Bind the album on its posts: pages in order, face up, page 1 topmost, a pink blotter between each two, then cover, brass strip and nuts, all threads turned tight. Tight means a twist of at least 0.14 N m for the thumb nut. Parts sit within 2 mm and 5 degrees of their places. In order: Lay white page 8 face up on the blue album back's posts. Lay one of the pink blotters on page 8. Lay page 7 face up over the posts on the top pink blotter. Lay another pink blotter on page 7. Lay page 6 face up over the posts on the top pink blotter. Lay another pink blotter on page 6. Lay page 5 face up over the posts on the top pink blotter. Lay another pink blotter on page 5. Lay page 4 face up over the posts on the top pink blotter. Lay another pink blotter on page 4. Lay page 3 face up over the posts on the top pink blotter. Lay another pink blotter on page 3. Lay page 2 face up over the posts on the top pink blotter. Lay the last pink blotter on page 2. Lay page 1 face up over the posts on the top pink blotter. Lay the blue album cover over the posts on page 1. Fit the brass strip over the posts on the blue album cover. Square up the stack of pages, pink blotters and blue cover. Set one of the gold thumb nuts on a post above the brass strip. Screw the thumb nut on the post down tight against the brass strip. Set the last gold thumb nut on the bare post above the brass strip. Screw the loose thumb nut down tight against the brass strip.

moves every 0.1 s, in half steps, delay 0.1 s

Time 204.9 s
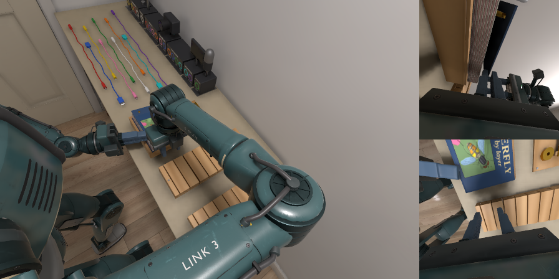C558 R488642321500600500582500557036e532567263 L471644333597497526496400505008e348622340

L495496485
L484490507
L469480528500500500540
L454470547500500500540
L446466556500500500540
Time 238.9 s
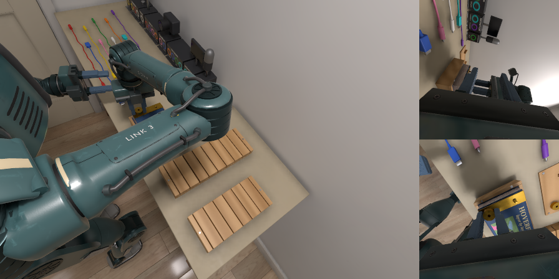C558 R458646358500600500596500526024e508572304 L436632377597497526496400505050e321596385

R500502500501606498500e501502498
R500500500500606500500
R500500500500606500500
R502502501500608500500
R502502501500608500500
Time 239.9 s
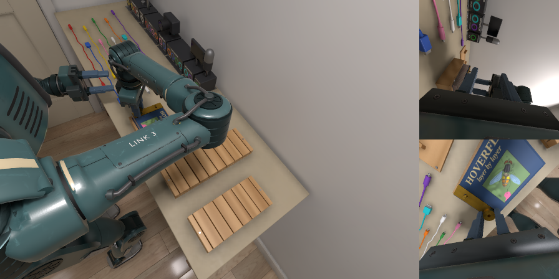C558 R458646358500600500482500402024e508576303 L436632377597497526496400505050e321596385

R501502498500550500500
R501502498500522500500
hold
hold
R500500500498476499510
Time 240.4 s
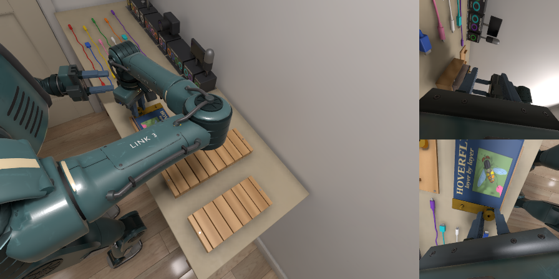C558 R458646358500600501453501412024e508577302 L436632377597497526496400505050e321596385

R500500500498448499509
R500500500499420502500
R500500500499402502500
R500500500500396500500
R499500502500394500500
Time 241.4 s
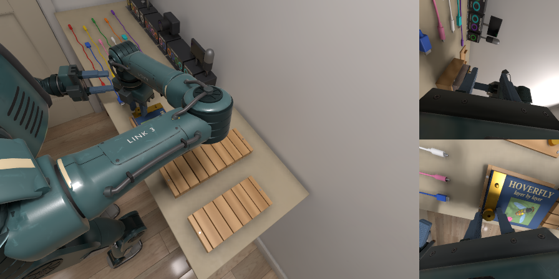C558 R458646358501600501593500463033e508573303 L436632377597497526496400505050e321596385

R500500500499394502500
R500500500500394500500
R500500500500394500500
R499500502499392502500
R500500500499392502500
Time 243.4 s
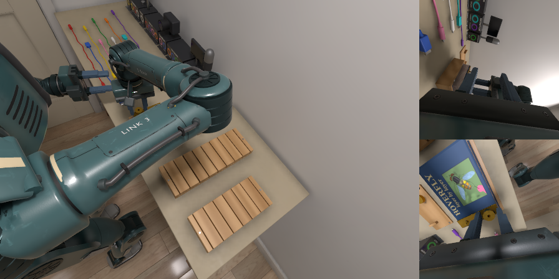C558 R458646358500600500411500455027e507567305 L436632377597497526496400505050e321596385

R500500500501538498500
R500500500500576500500
R500500500500598500500
R500500500500606500500e499496502
R500500500500606500500
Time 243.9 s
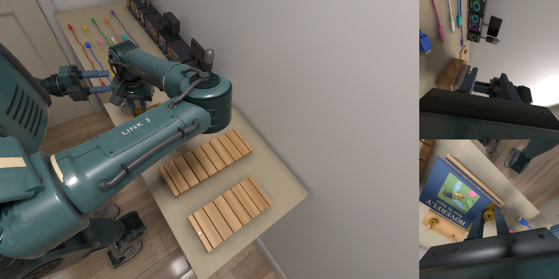C558 R458646358501600500401501513024e507568305 L436632377597497526496400505050e321596385

R500500500500606500500
R500500500500606500500
R500500500501608498500
R500500500501608498500
R500500500500608500500
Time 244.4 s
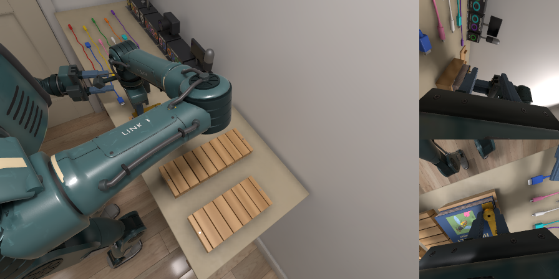C558 R458646358501600500459500591024e507568305 L436632377597497526496400505050e321596385

R500500500500606500500
R500500500500606500500
R500500500500608500500
R500500500501606498500
R500500500501606498500
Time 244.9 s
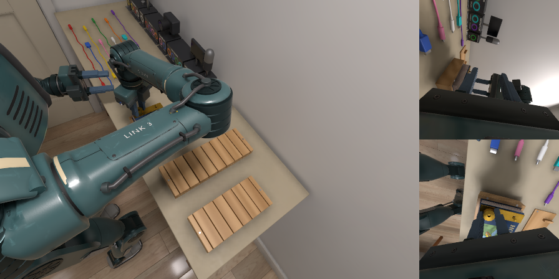C558 R458646358500600499556501583024e507570304 L436632377597497526496400505050e321596385

R500500500500608500500
R500500500500608500500e500500500
R500500500501606498500
R500500500501606498500
R500500500500608500500
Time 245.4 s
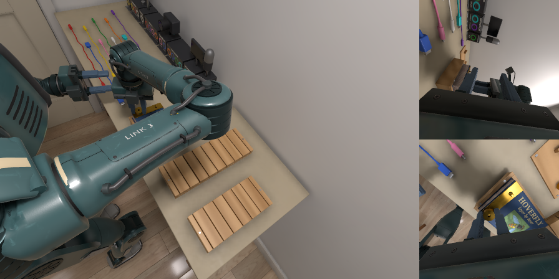C558 R458646358500600500600500497024e508571304 L436632377597497526496400505050e321596385

R500500500500608500500
R500500500501606498500
R500500500501606498500
R500500500500606500500
R500500500500608500500
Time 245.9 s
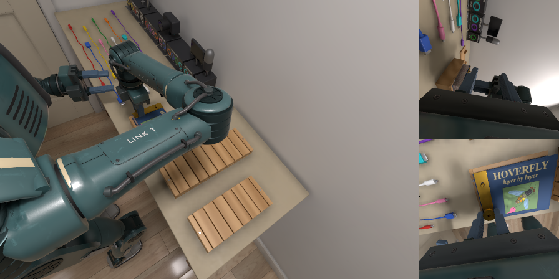C558 R458646358500600501550501413024e508573303 L436632377597497526496400505050e321596385

R500500500500608500500e501502498
R500500500500602500500
R500500500500586500500
R500500500501564498500
R500500500500536500500
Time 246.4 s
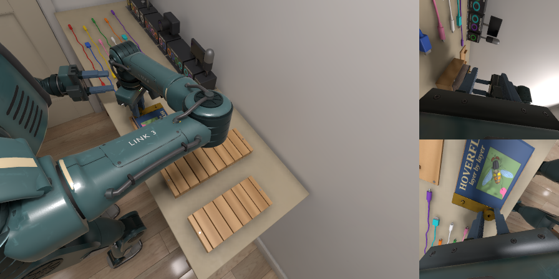C558 R458646358500600501462501407024e508575303 L436632377597497526496400505050e321596385

hold
hold
R500500500500474500509
R500500500500446500500
R500500500500422500500
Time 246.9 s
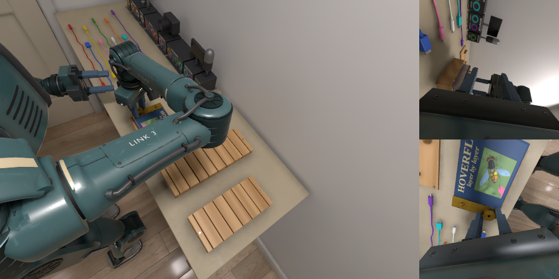C558 R458646358500600501471501404033e508575303 L436632377597497526496400505050e321596385

R500500500498404499500
R500500500498396499500
R500500500500394500500
R500500500500392500500
R500500500500392500500
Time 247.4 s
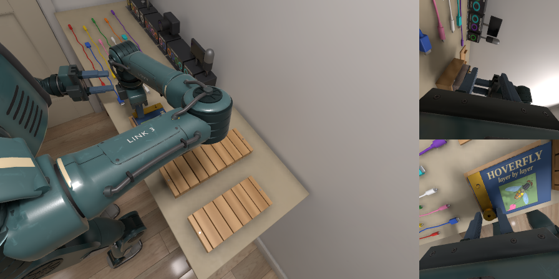C558 R458646358500600500554500416033e508574303 L436632377597497526496400505050e321596385

R500500500499394502500
R500500500499394502500
R500500500500394500500
R500500500500394500500
R500500500500394500500
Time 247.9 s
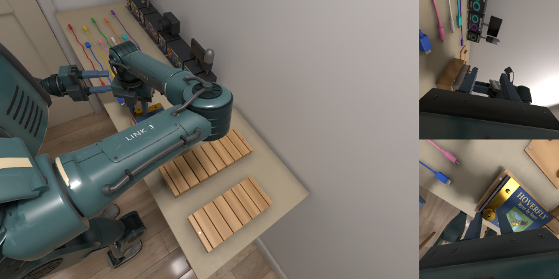C558 R458646358500600500600500502033e508572304 L436632377597497526496400505050e321596385

R500498500500394500500
R500498500500392500500
R500500500500392500500
R500500500498394499500
R500500500498394499500
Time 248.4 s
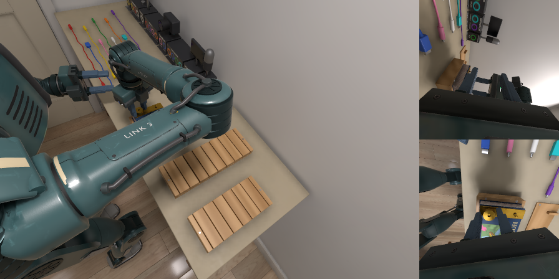C558 R458646358500600501551499586033e508570304 L436632377597497526496400505050e321596385

R500500500499394502500
R500500500499392502500
R502500501500392500500e498488503
R500500500500394500500
R498500499500394500500
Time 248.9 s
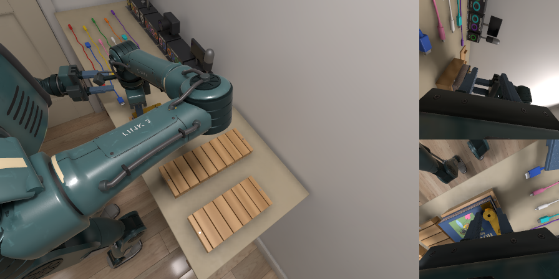C558 R459646358500600501454500589033e507568305 L436632377597497526496400505050e321596385

R500500500500394500500
R500500500498394499500
R500500500498392499500
R500500500500392500500
R500500500500396500500
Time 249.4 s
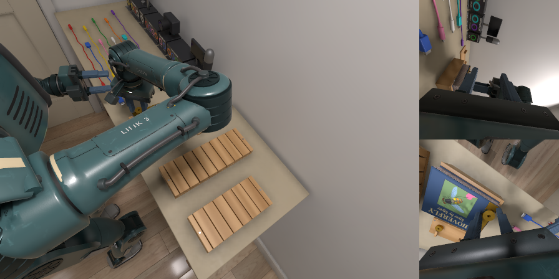C558 R458646358500600500400500507033e507567305 L436632377597497526496400505050e321596385

R500500500500414500500
R500500500500440500489
R500500500500490500500
R500500500500538500500
R500500500500576500500
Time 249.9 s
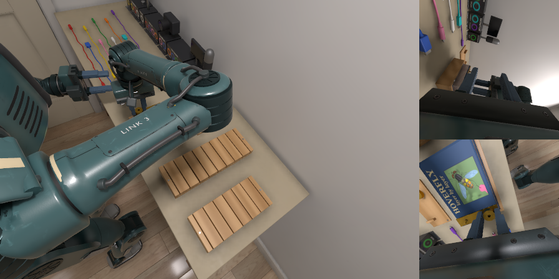C558 R458646358500600501408500462025e507566305 L436632377597497526496400505050e321596385

R500500500500598500500
R500500500500606500497e500500500
R500500500500606500500
R500500500500606500500
R500500500500608500500
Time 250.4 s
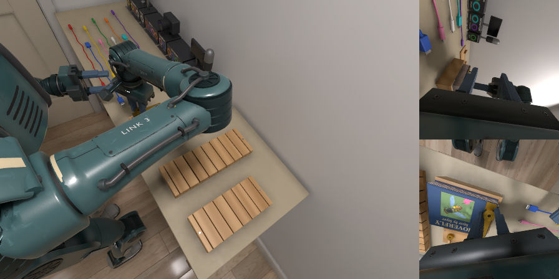C558 R458646358500600500414500551024e507567305 L436632377597497526496400505050e321596385

R500500500501608498500
R500500500501606498500
R500500500500606500500e500500500
R500500500500608500500
R500500500500608500500
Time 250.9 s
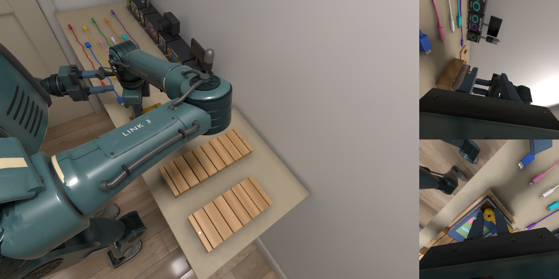C558 R458646358500600500498500600024e507568305 L436632377597497526496400505050e321596385

R500500500500606500500
R500500500500606500500
R500500500500608500500
R500500500501608498500
R500500500501606498500e500500500
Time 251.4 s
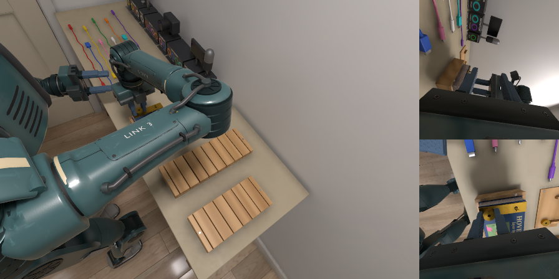C558 R458646358500600500584501554024e507570304 L436632377597497526496400505050e321596385

R500500500500606500500
R500500500500606500500
R500500500500608500500
R500500500500608500500
R500500500501606498500
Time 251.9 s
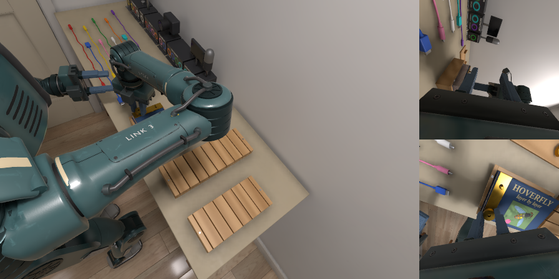C558 R458646358499600500590501457024e508571304 L436632377597497526496400505050e321596385

R500500500501606498500e500502500
R500500500500608500500
R500500500500608500500
R500500500500606500500
R500500500500604500500
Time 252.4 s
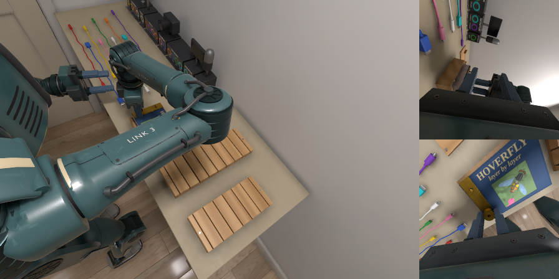C558 R458646358500600501511501401024e508573303 L436632377597497526496400505050e321596385

R500500500500588500500
R500500500500564500500
R500500500500534500500
hold
R500500500500502500500
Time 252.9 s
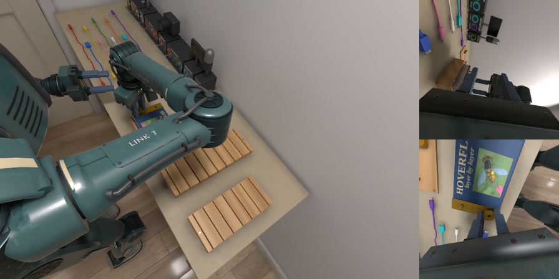C558 R458646358500600501453500412024e508576303 L436632377597497526496400505050e321596385

hold
hold
R500500500500476500509
R500500500500448500500
R500500500500422500500
R500500500500402500500e500482504
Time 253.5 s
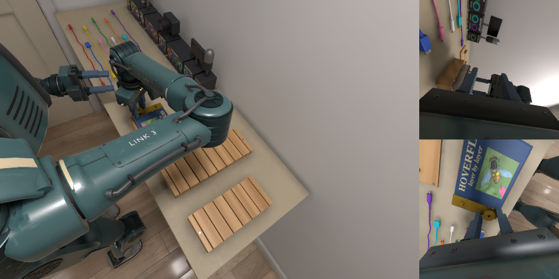C558 R458646358500600500470500404033e508575303 L436632377597497526496400505050e321596385

R500500500500394500500
R500500500500392500500
R500500500500394500500
R500500500500394500500
R500500500500392500500
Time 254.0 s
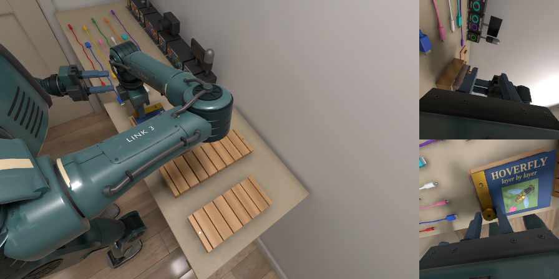C558 R458646358500600500562501422033e508572303 L436632377597497526496400505050e321596385

R500500500500394500500
R500500500500394500500
R500500500500394500500
R500500500500394500500
R500500500500394500500
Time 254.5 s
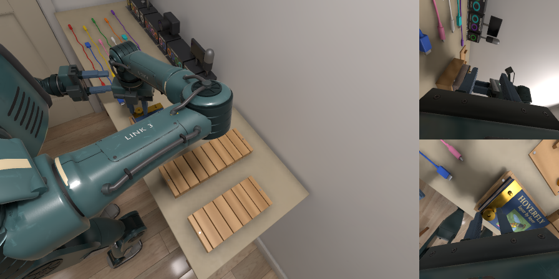C558 R458646358500600500599500512033e508570304 L436632377597497526496400505050e321596385

R500500500500392500500
R500500500500394500500
R500500500500394500500e499488502
R500500500500394500500
R500500500500392500500
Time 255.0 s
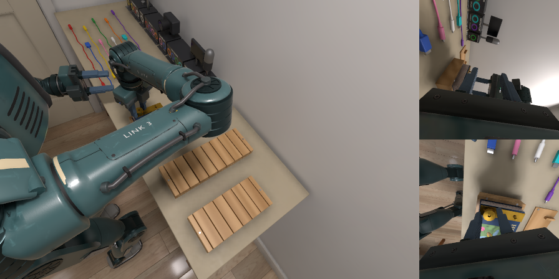C558 R458646358500600501542499591033e507569304 L436632377597497526496400505050e321596385

R500500500498392499500
R500500500498394499500
R500500500500394500500
R500500500499394502500
R500500500500394500500
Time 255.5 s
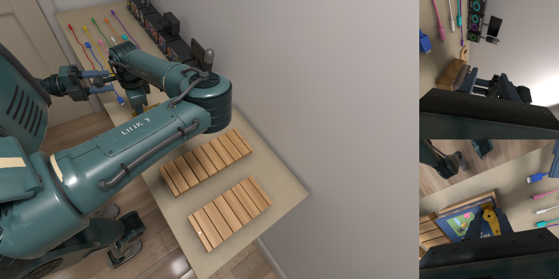C558 R458646358500600501445499584033e507567305 L436632377597497526496400505050e321596385

R500500500500392500500
R500500500500392500500
R500500500500394500500
R500500500500396500500
R500498500500414500500
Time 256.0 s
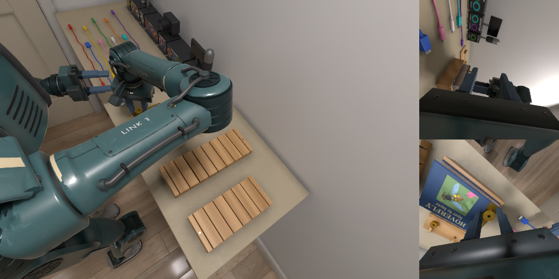C558 R458646358500600501400500498033e507567305 L436632377597497526496400505050e321596385

R500498500500440500489
R500500500500490500500
R500502500500538500500
R500502500500576500500
R500500500498598499500e499494502
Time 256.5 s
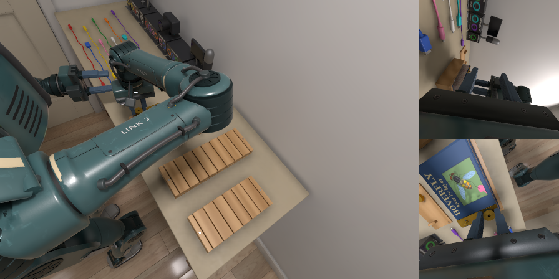C558 R458646358500600501405500467024e507567305 L436632377597497526496400505050e321596385

R500500500498606499497
R500500500501606498500
R500500500501606498500
R500500500500606500500
R500500500500606500500
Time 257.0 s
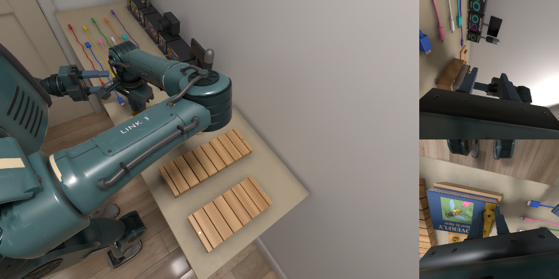C558 R458646358500600500420500560024e507567305 L436632377597497526496400505050e321596385

R500500500501608498500
R500500500501608498500
R500500500500606500500
R500500500500606500500
R500500500500608500500
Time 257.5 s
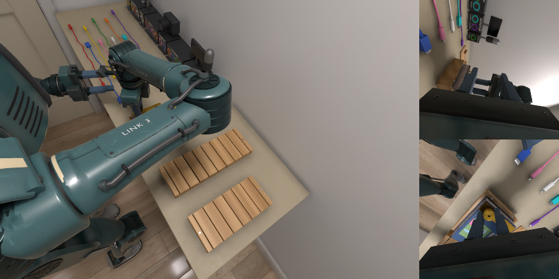C558 R458646358500600500508500600024e507568305 L436632377597497526496400505050e321596385

R500500500500608500500
R500500500501606498500
R500500500501606498500e500498500
R500500500500606500500
R500500500500606500500
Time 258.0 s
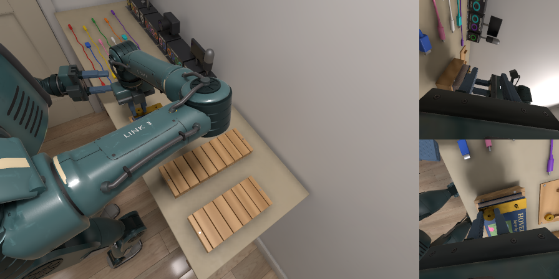C558 R458646358500600500589500545024e507569305 L436632377597497526496400505050e321596385

R500500500501608498500
R500500500501608498500
R500500500500606500500
R500500500500606500500
R500502500500608500500e500502500
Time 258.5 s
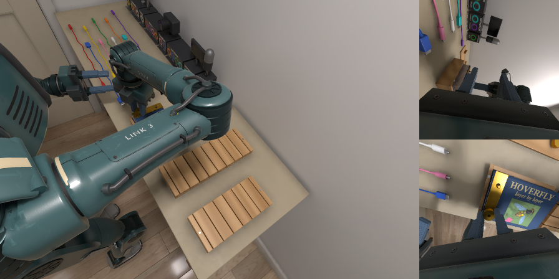C558 R458646358499600500586500448024e508571304 L436632377597497526496400505050e321596385

R500502500501608498500
R500500500501606498500
R500500500500606500500
R500502500500604500500
R500502500500586500500
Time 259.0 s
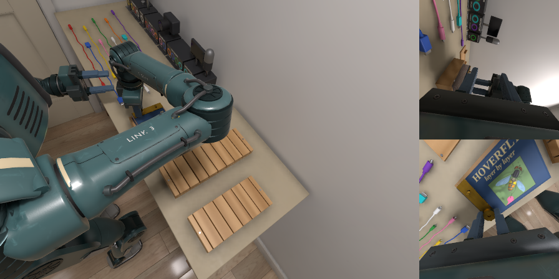C558 R458646358500600500501500400024e508573303 L436632377597497526496400505050e321596385

R500500500500564500500
R500500500500534500500
R500500500500512500500
R500500500500502500500
hold
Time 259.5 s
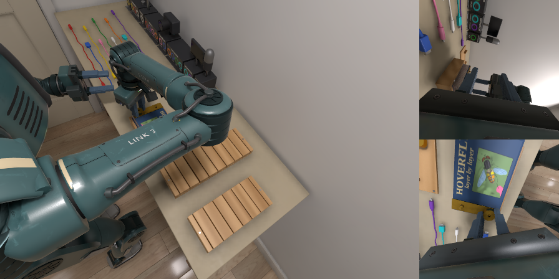C558 R458646358500600500453500412024e508574303 L436632377597497526496400505050e321596385

R500500500500494500509
R500500500500474500500
R500500500500450500500
R500500500500424500500
R500500500500404500500
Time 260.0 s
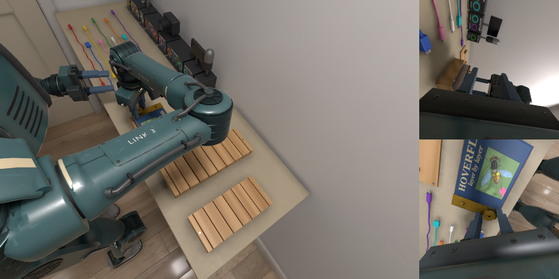C558 R458646358500600500471500404033e508574303 L436632377597497526496400505050e321596385

R500500500500396500500
R500500500500392500500
R500500500500392500500e497488505
R500500500500394500500
R500500500500394500500
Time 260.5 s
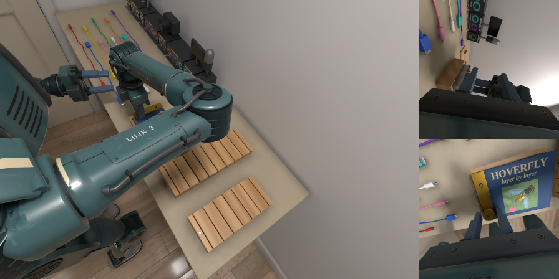C558 R458646358500600500563500422033e508572304 L436632377597497526496400505050e321596385

R500500500500394500500
R500500500500394500500
R500500500499394502500
R500500500499392502500
R500500500500392500500
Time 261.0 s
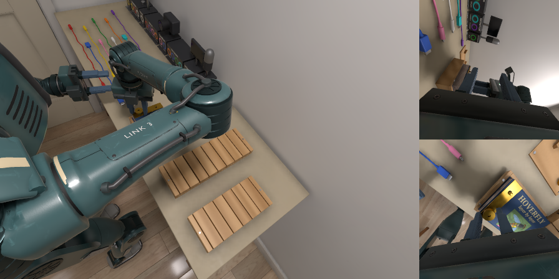C558 R458646358500600500599500512033e507570304 L436632377597497526496400505050e321596385

R500500500500394500500
R500500500500394500500
R500500500500392500500
R500500500500394500500
R500500500500394500500
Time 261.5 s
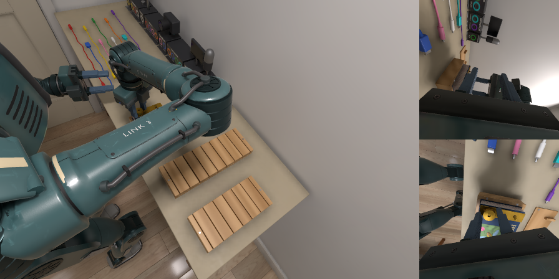C558 R458646358500600500532500595033e507569305 L436632377597497526496400505050e321596385

R500500500500392500500
R500500500499392502500
R500500500499394502500
R500500500500394500500e499492502
R500500500500394500500
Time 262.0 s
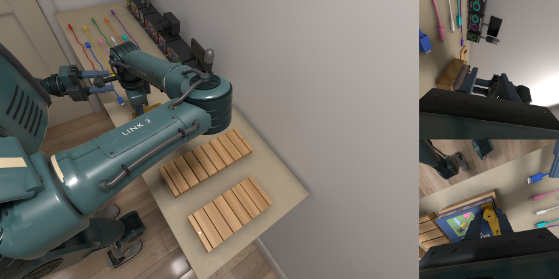C558 R458646358500600500445500583033e507568305 L436632377597497526496400505050e321596385

R500500500500392500500
R499500502500394500500
R500500500500394500500
R500500500500396500500
R500500500500414500500
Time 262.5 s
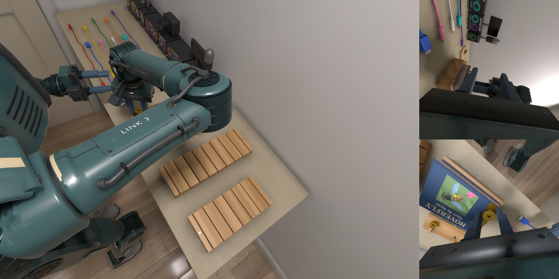C558 R458646358500600500400500497033e507567305 L436632377597497526496400505050e321596385

R500498500500440500489
R500500500500490500500
R500500500500538500500
R500500500500576500500
R500500500500598500500e499494502
